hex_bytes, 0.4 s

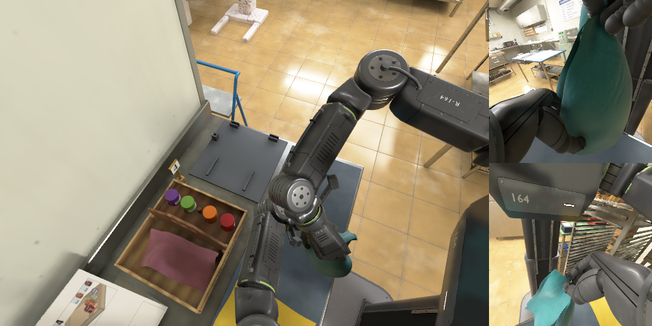R 199 595 149, 47 87 17, 34 0 -94, 0, tips 14 40 101, 17 50 105, 3 46 104, -11 43 102, -23 45 92. L 179 738 190, 25 87 -42, -86 0 -51, 43, tips 12 -12 104, 17 -67 106, 4 -68 105, -10 -67 102, -23 -69 92. Base. Camera 857, -3 85 52, 100 3 0

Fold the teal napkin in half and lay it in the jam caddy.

800800800800800800FFF800800800800800800800800800800800800800800800800800800800800800D3D8037497CD80087E7E88008687F780083E8017FE83C800800800800
